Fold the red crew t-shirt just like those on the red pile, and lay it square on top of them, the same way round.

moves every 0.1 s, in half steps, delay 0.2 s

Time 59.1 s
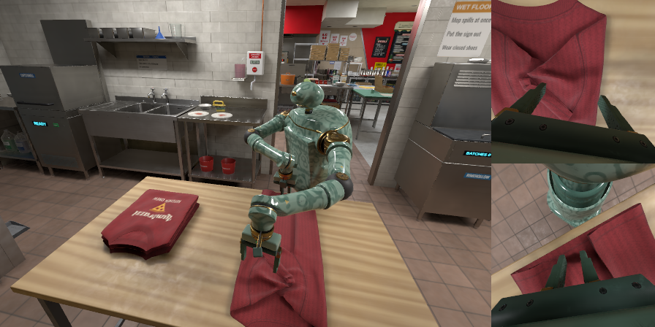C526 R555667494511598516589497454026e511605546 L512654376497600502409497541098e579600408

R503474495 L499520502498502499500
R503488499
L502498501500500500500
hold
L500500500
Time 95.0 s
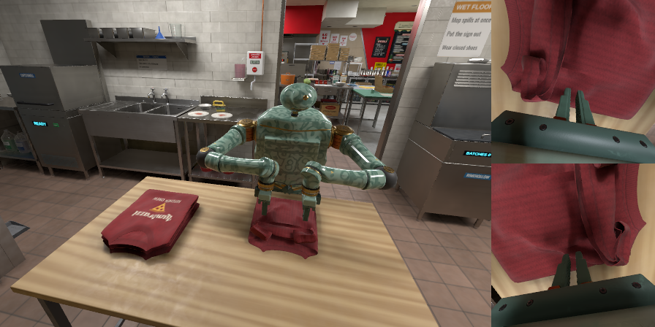C526 R523658443500600500480500402012e458607475 L566657435500600500520500598011e638610440

R502518501 L500520500
R500512500 L500512500
R499508497 L499506497
R496504488e502510501 L499504487
R497502476 L494502477
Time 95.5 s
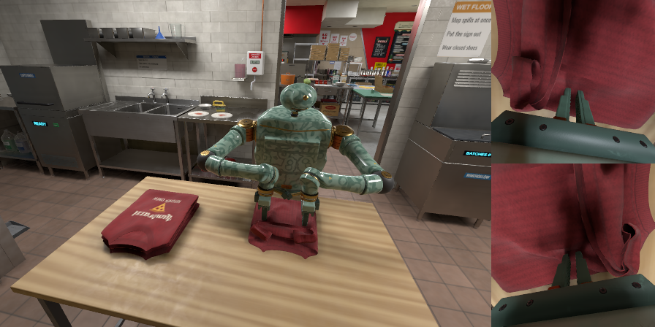C526 R523664443500600500481500402012e459610476 L566663435500600500520500598011e638615441

R494500467 L493502468
R493500464 L493500464
R492500466 L495500465
R494500467497500501500 L495500468
R494500467 L494500469
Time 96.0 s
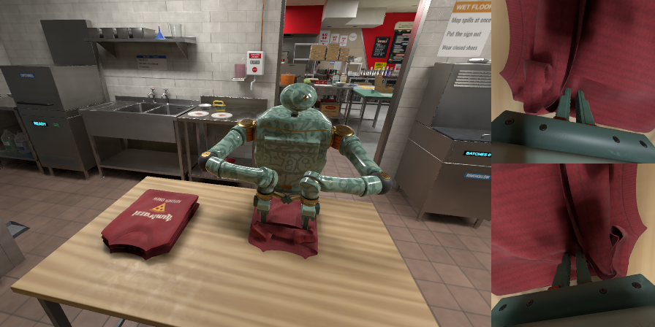C526 R521665436500600500480500402012e460611474 L564664429500600500520500598011e636615441

R494500469497500501500 L494500469497500501500
R493498471 L495498468
R494498469496500499500 L497498469497500501500
R493498468 L494500469497500501500
R493500468497500501500 L494500469496500499500
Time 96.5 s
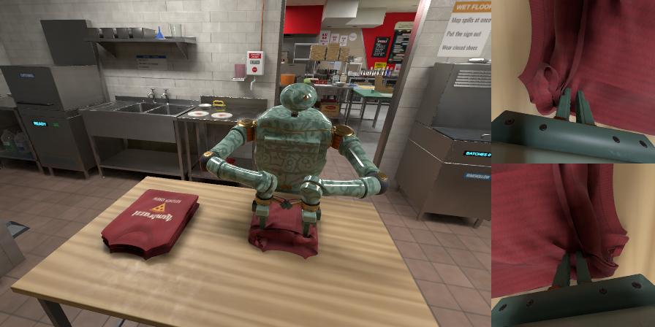C526 R519665428499600499480499402012e463610473 L563664420500600499520501598011e633615441

R493500468497500501500 L495500468
R493500468 L497498469497500501500
R494498469497500501500 L496498471497500501500
R493498471497500501500 L496500471
R493498471497500501500 L496500471497500501500
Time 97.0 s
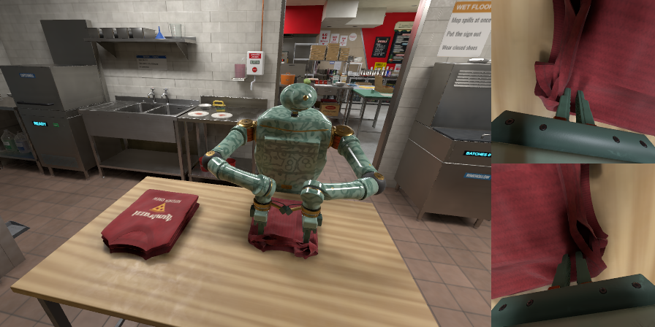C526 R517665419500600497481497402012e466609471 L561664412500600497520503598011e629615440

R493500471497500501500 L496500471496500502500
R495500472496500502500 L498498472
R494500474 L496500473497500501500
R493498476496500499500 L495498475496500499500
R493496476496500499500 L497498476
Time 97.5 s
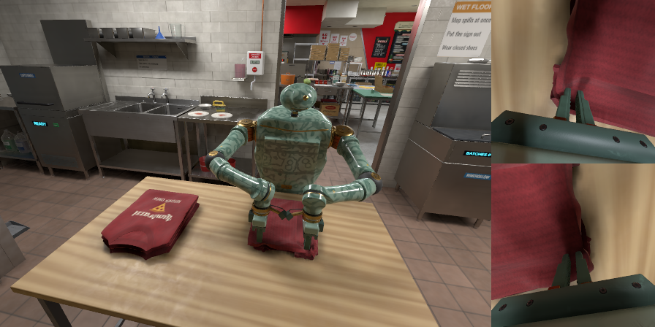C526 R516665411499600495481495402012e469608469 L560664404499600495520505598011e625615440

R494492477494500501500 L497492476494500501500
R494486477494500501500 L497484476494500501500
R495478479494500501500 L496476478493500503500
R495472479494500501500 L497472479494500501500
R496468481492500502500 L499470480494500501500
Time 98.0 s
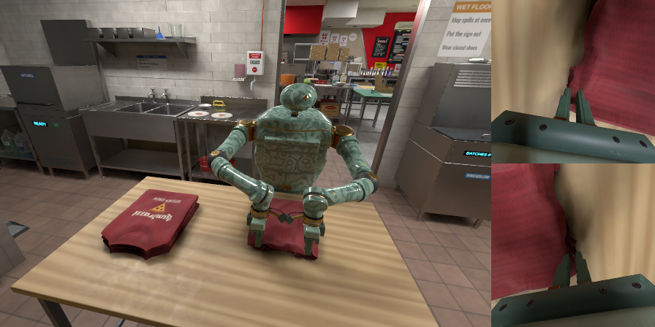C526 R514664405498600491481491402012e471606467 L559663397498600491520509598011e622614440

R495468482 L498468482494500501500
R497480491 L500480490
R499490497 L499492497497500501500
R500498500499500502500
hold
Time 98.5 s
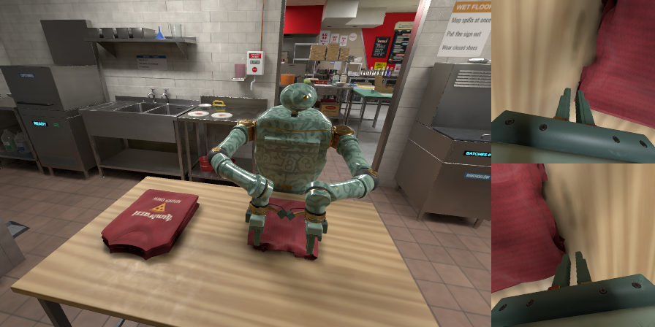C526 R512657400498599487481487403012e472602466 L558656392497599487520513597011e621611439

hold
R501494503500504500500 L503494514500494500500
R499490504501508498503 L507488524500488500503
R498486506501512498500e496504502 L510484531502484501500
R498486506501512498500e499504502 L510484536502482501500
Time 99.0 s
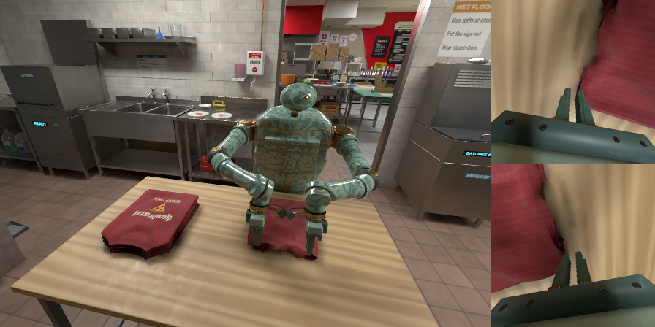C526 R512656400497599487480486403012e472602466 L558656393497599486518514597011e622611439

R498488506501514498500e499498502 L509484540502478501500e524496500
R499484504501516498500 L510482543502476501500
R498484506501516498500 L510482546502476501500
R498482506501516498504 L509480547501474503504
R497484508501518498500 L508480549502472504500
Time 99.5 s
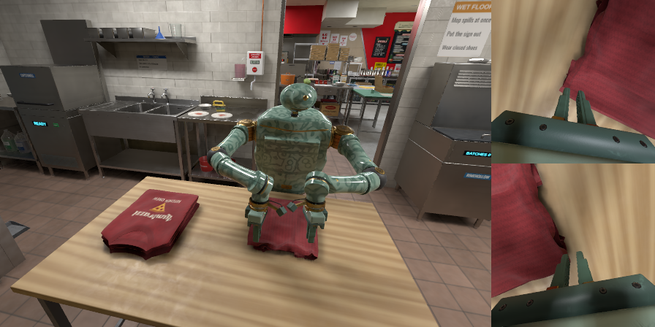C526 R512653401497599488468488406015e472602466 L561652403499599487500513599014e628609438

R499482509503520499500 L507480553503470502500
R499482509503520499500 L504478554503470502500
R499482509501520498503 L504480554503468502504
R499484509501522498500 L503482553503466502500
R498484511501524498500 L500482553503466502500
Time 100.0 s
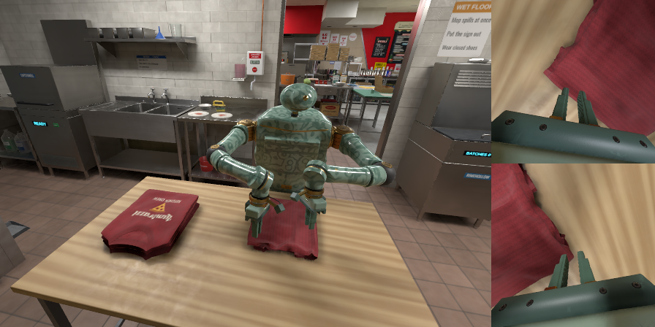C526 R512649403496599490453490412019e471599466 L563647416500599488475512596018e634602438

R498484511504524498500 L498482552503464502500
R499486509504522498504 L497484551503464502504
R500488510502524497500 L494486547503462502500
R502490511501526498500 L491488545503462502500
R502492511501524498500 L487492540503462502500
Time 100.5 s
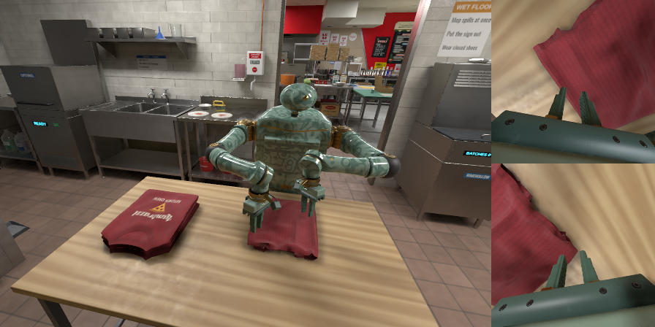C526 R511645405496600493436492424026e470598467 L564643429502600490446509584026e635594438

R503494509501524498503 L484494538502462504503e484482499
R502498511504522498500 L482496534502464504500e479486498
R504500512504518498500 L476498532503468502500e472486498
R504500512501516498500 L467500533503470502500
R504498512501516498500 L459498535502468501500
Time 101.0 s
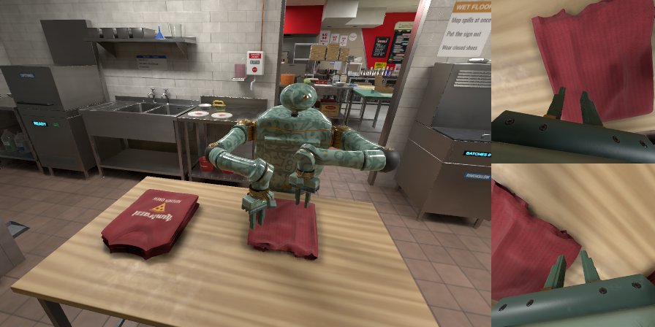C526 R512644408497600495420495440029e470598467 L561641439502600493421506561029e632587437

R504500512501516498500 L454500536502468501500
R504500512501516498503 L446500536502470504503
R504500512501516498500 L441500537502472504500
R504498512503516499500 L438500538501472503500
R502500511503516499500 L435500535501472503500e433492510
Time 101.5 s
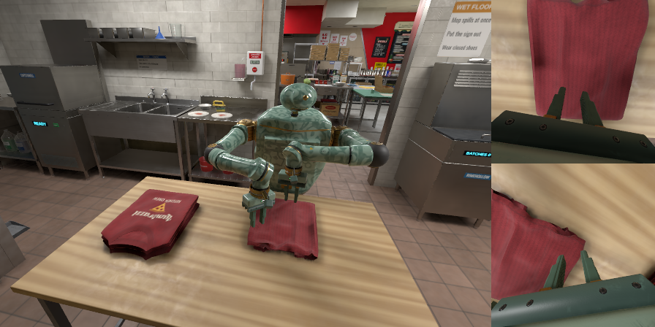C526 R513644410498600497412497452032e469599468 L550641448503600496407504536032e620582437

R504500512501514498500 L433502534502474504500e434500511
R504500512501514498500 L433502534503476502500
R504502512501512498503 L434502533502476501503
R504502512501512498500 L434502530501476503500
R504502512501512498500 L435504528501478503500
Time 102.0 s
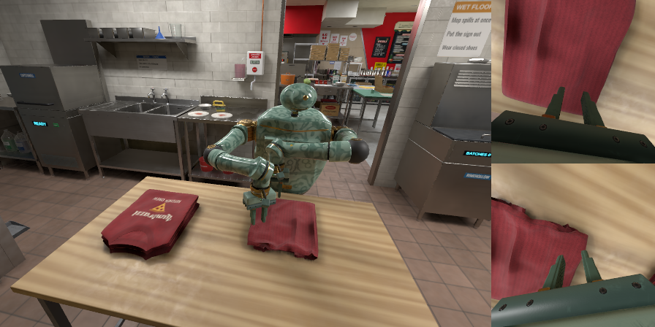C526 R514644413499600498407498465032e468600468 L533642457502600498401502512032e602580440

R503500509500512500500 L439504526501480503500
R504500508500510500500 L443504524501482503500
R504502508501508498500 L445504523501482503500
R504502508501508498500 L450504519501484503500e458512522
R504502508500508500500e497494501 L454504517501486503500
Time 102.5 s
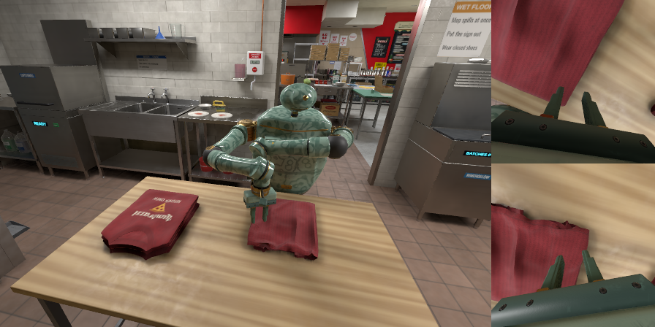C526 R514645416499600499403499475035e467602469 L516643464502600499400501492035e585579447

R503502507500506500500e497490501 L459504513501488503500
R501500506500504500500 L474500509
hold
hold
hold
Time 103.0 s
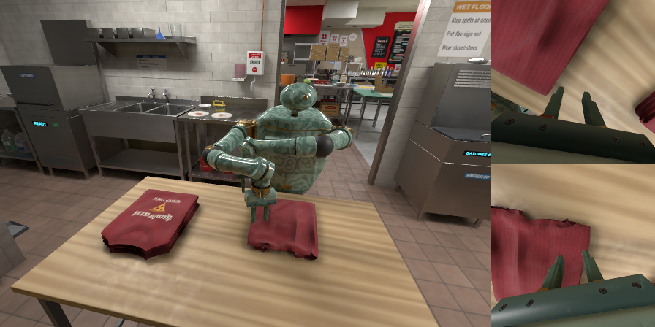C526 R515645417500600500402500480035e466601469 L505644468500600500402500481035e576581453

L502500501
hold
B499498504
B496494512
B493489522
B490485530
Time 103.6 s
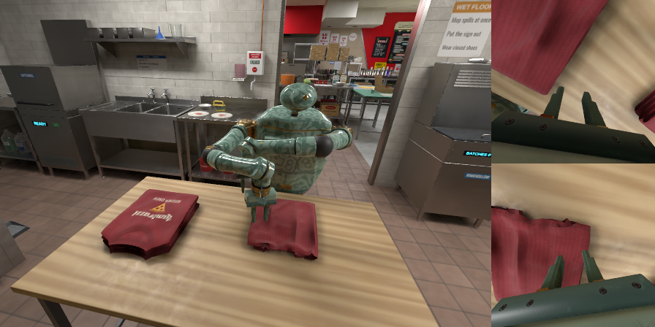C526 R515646417500600500402500480035e466601469 L505645468500600500402500481035e576581453

B487480538
B485476546
B483472555
B481469561
B478465567
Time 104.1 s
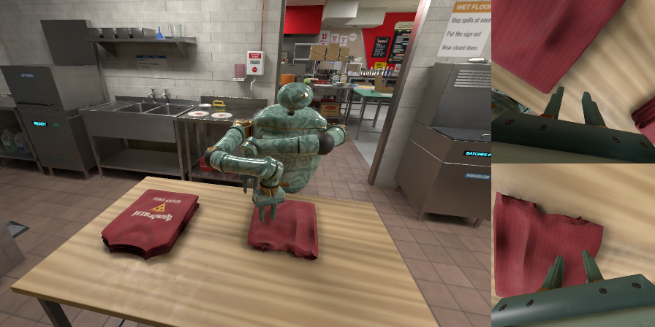C526 R524646419500600500405500469035e469601465 L508645468500600500405500469035e580581461

B477462573
B476461576
B475458580
B475457583
B475456585
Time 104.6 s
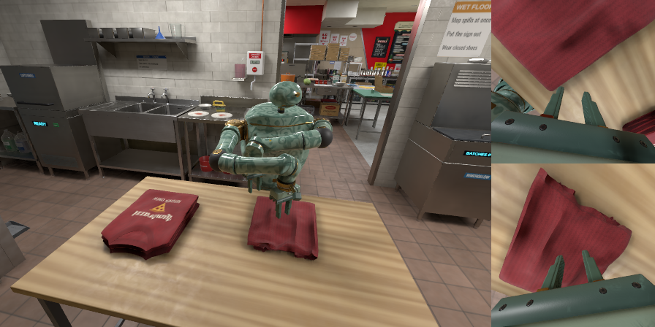C526 R541645426500600500415500447035e476601457 L513644470500600500415500447035e585581481

R500498500 B474456585
B473455586
B474455585
B475457582
B476459579
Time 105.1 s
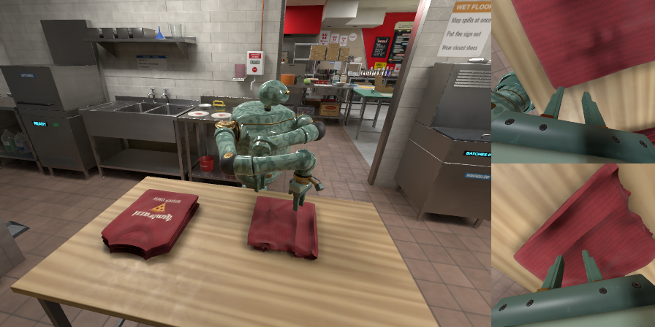C526 R559645440500600500436500423035e488601450 L519645473500600500435500424035e584581505

B476461577
B478463571
B479466566
B482470558
B483473552
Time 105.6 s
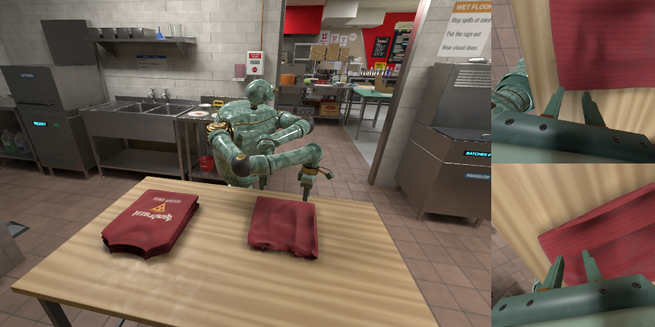C526 R571645457500600500460500408035e500601447 L523644478500600500459500409035e576581527

B486477544
B488482536
B491486527
B494491518
B497495510
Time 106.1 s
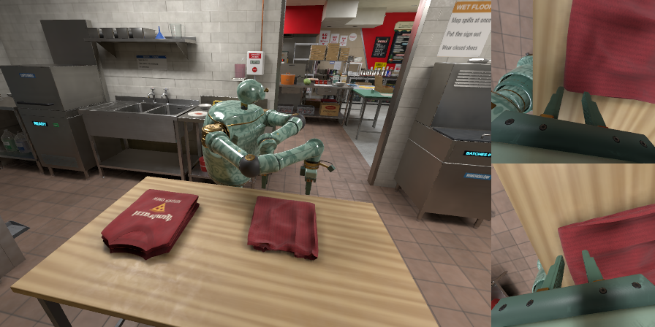C526 R575645469500600500477500403035e508601446 L525644481500600500476500403035e569581539

hold
hold
hold
R501510498 L500510500
R504522498 L500524500
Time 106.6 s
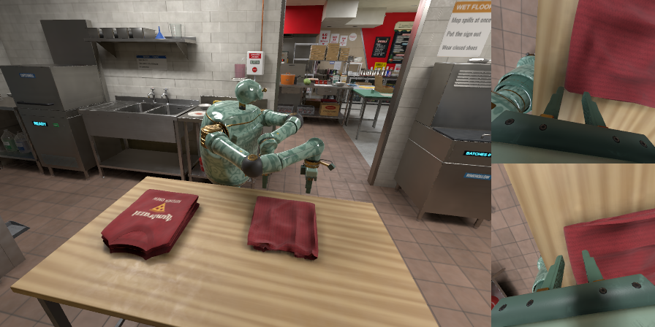C526 R576645472500600500480500402035e509601446 L526645482500600500480500402035e567581541

R505534496 L502536501
R506538495 L502538501
R506540495 L502542501
R505542496 L500544500500498500500
R504542498 L500542500
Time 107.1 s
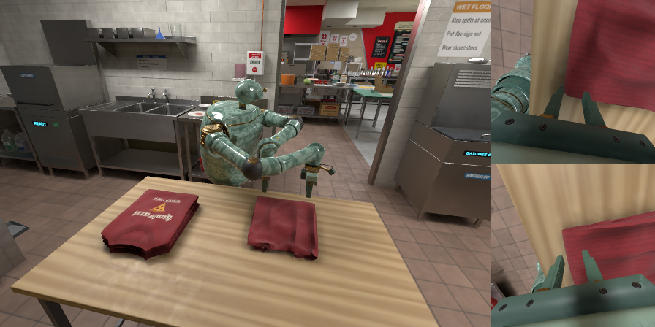C526 R577652470500600500480500402035e510605447 L526651482500600500480500402035e567585541

R503538499 L500538500
R502534501 L499534502
R500530500 L501532503
R499526502 L500526500
R499520502 L500520500
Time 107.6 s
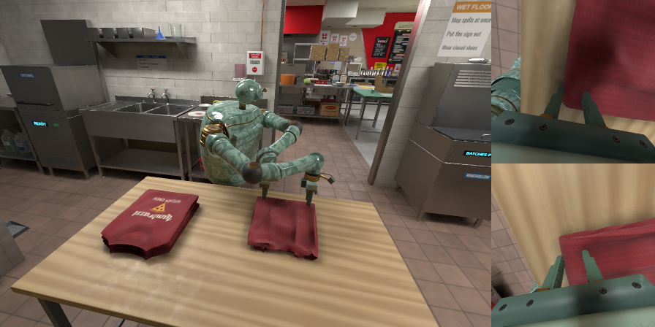C526 R579662470500600500480500402035e510610449 L526662482500600500481500402035e567591540

R499516502 L499516502
R498510499 L499512502
R500506500
hold
hold
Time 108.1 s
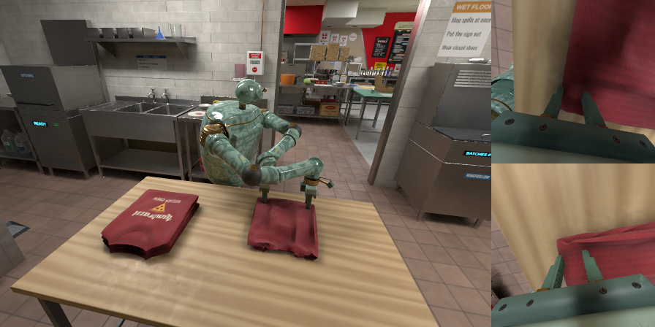C526 R578667470500600500480500402035e509613449 L527667482500600500481500402035e566595540

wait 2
R498504499500500500493 L500506500500500500492
R498504496 L498506499
R498504496502500501494 L498504496500500500494
R499502494 L498502496
R499502494500500500493 L499504494500500500493
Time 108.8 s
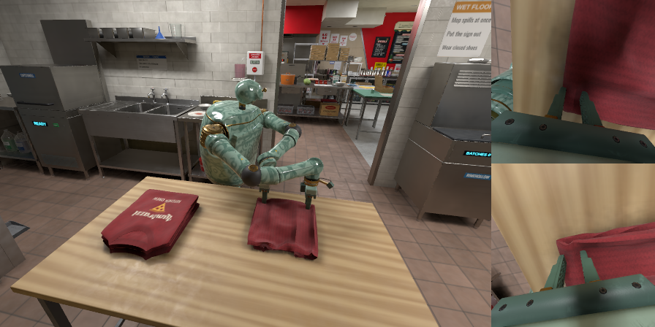C526 R578668469500600500480500402028e509613449 L526667481500600500481500402027e566595539

R498502492 L497504493
R497502493500500500494 L497502493500500500493
R498502492 L497502493
R498502492500500500495 L499504494500500500495
R498502492 L499504494
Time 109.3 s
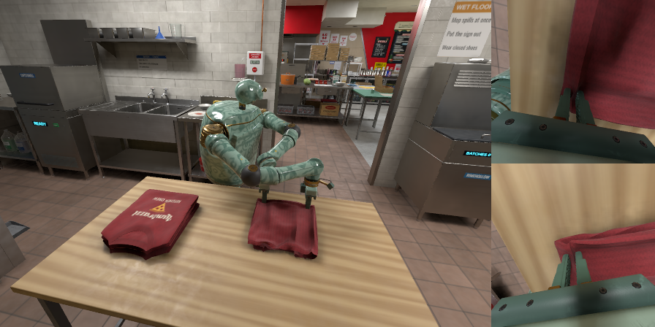C526 R578668468500600500481500402011e509613449 L526667480500600500481500402011e565595539

R497502493499500502504 L497504493
hold
R499502497498500499497 L499502497
hold
R499502497500500500500
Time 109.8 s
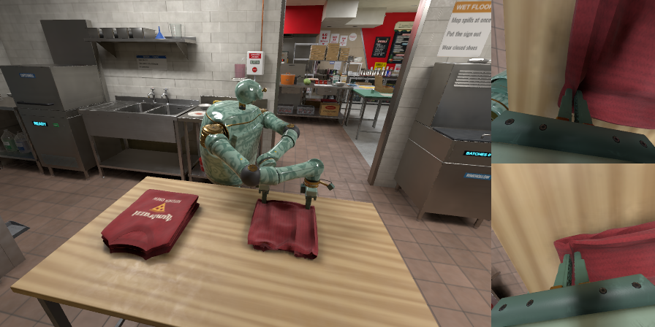C526 R578668467500600500480500402007e508613448 L526667479500600500481500402006e564596538

L498504499500500500490
hold
R499502497500500500490
hold
hold
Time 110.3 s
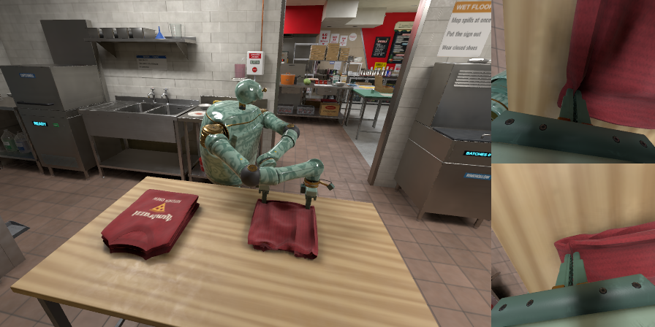C526 R578668467500600500481500402004e508613448 L526667479500600500481500402003e563596538

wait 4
R500492500 L499494497
R500482500 L499482497497502501500
R500472500 L498472499
R499466502503502499500 L499464502
R498460503 L499458502498500499500
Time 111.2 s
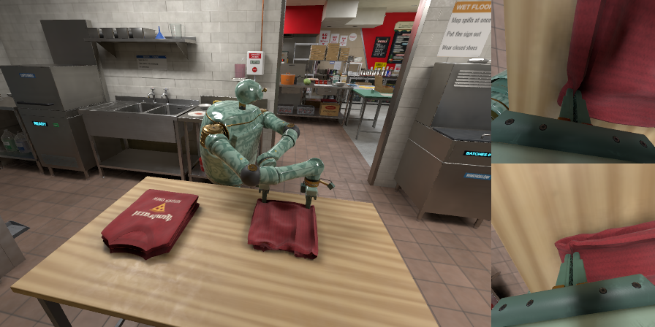C526 R578666467500600500480500402003e508612448 L526665478500600500480500402003e564595538

R499456502503502499500 L500454500496502499500
R499452502503500499500e501482496 L500452500496502499500
R499448502503502499500 L500448500496502499500
R499446502506504499500 L501446503497504498500
R500446500506506499500 L499444504497504498500
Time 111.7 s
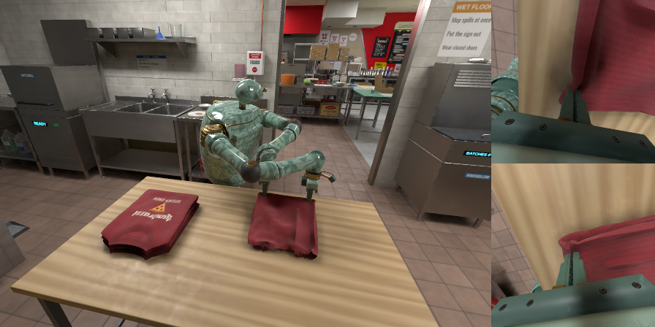C526 R578656467501600502479503402003e508607446 L526655478501600496479497402003e566588539

R500446500506506499500 L503446507495504497500
R502446501503506499500 L504446508494506498500
R502450501503504499500 L506448509494506498500
R502452501503504499500 L506450509497504498500
R501456498504504498500 L503456509497504498500
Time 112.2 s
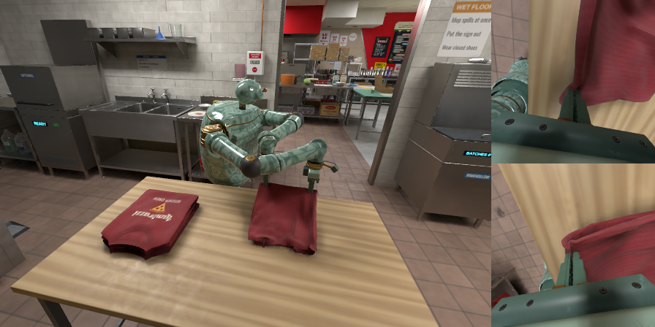C526 R578642467502600507475507403003e508600445 L526641479502600492475493403003e568578542

R501460498503504499500 L503462509497504498500e509484511
R503466499503504499500 L505466511497504498500
R502472501 L503474509
L501484506
hold
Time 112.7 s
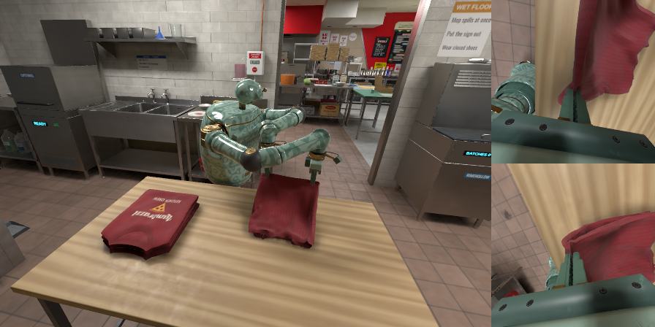C526 R579631467503600509471510405003e509594445 L528630482504599488471490405003e570572545

R500500500
hold
R499498502
hold
hold
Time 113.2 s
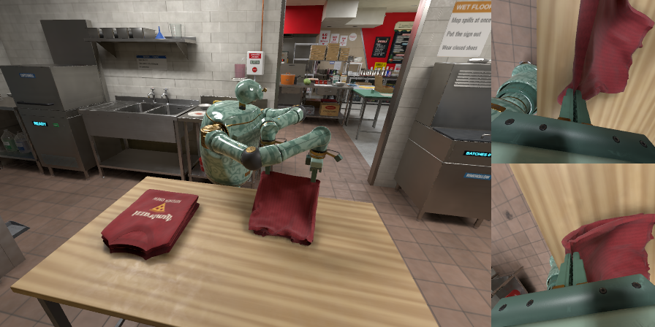C526 R579629466503600509471510405003e509592445 L528628482504599488471490405003e571571546

hold
R501488503503502499500 L501488503497502501500
R502476504503504499500 L501476506496504499500
R503464502503504499500 L504466508497504498500
R503460502503504499500 L505462511497504498500
R503456502504506498500 L508456510497504498500
R505454503504506498500 L509452511497506498500
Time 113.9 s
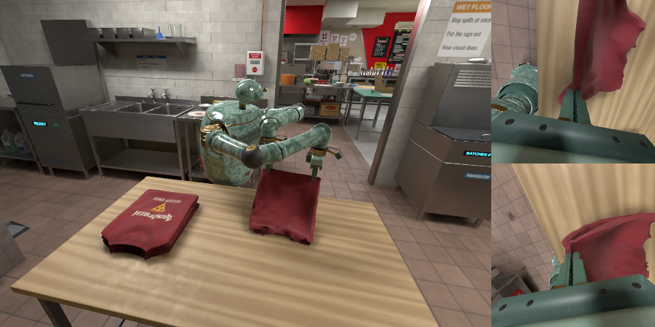C526 R579625467503599511469512406003e509590446 L529624483504599486469488406003e571568548

R508450503504506498500 L511450512495506497500
R509448501503506499500 L513448513494506498500
R509444501504508498500 L514444515494506498500
R508444498504508498500e508472513 L517442514494506498500
R509440497505510496500e510472514 L517442514493510495500
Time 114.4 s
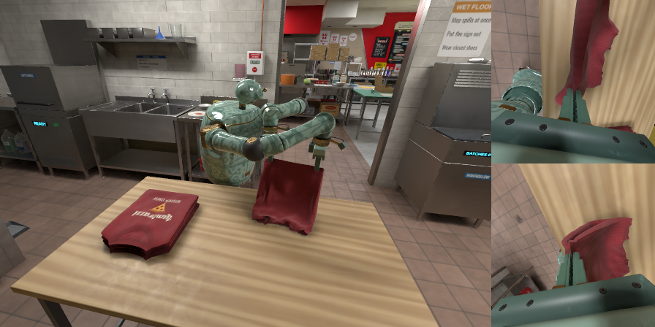C526 R581613467505599514464515408003e511583448 L531612486505598482464485408003e574561553

R509442497507514497500 L519444515493512495500
R511442495508516496500 L524442514493514495500e516488526
R513442495506516495500 L524442514492514497500
R515444493506514495500 L525444512492514497500
R514446490506514495500 L527446514493512495500
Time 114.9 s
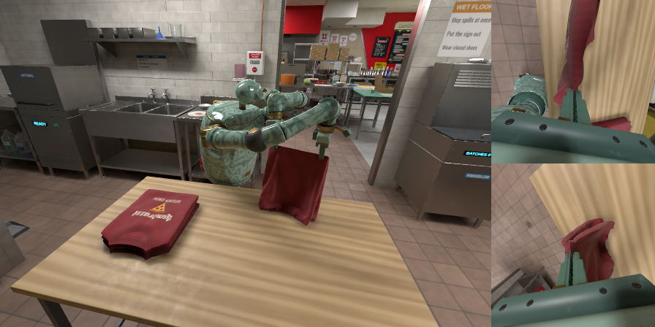C526 R584598466510598519455521413003e513575451 L536597490506597475455480413003e577556560

R514450490506514495500 L528450512493512495500
R513452487506514495500 L528452512495512497500
R514456490505514496500 L529456510495512497500
R512460489505512496500 L528460509495510497500
R512462489505512496500 L525462510495510497500
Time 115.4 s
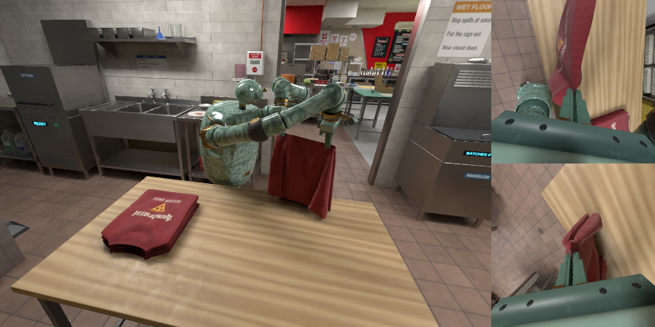C526 R587585463517596523446528421003e515566457 L544584493505595469445477420003e581553567

R511468488504510498500 L523468509495508497500
R511472491504508498500 L520472506495508497500
R509476494502506497500 L517476507497506498500
R502486497501504498500 L509486504
hold
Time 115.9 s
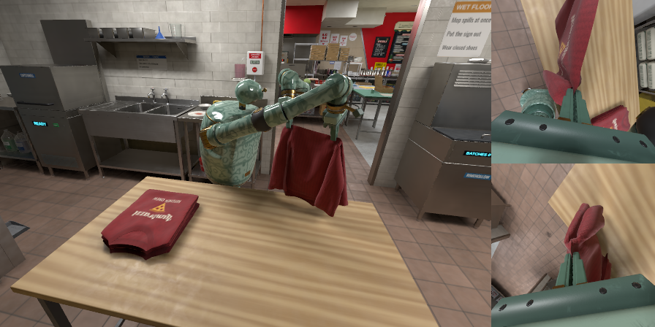C526 R591576460521594526439534428003e519559467 L550575494505593464438475426003e583551572

R498498499
R500498500
hold
hold
hold
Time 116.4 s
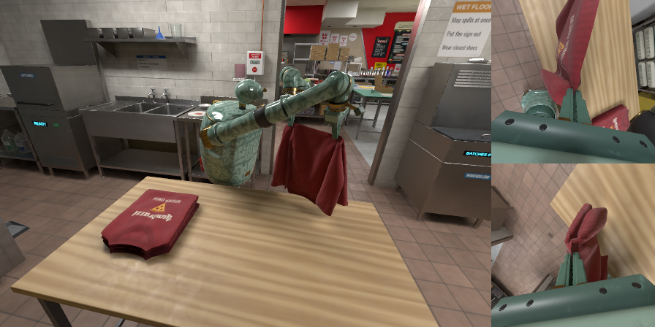C526 R591574460523594526438534429003e521557472 L552573495505593464437475427003e583551572

hold
hold
hold
hold
hold
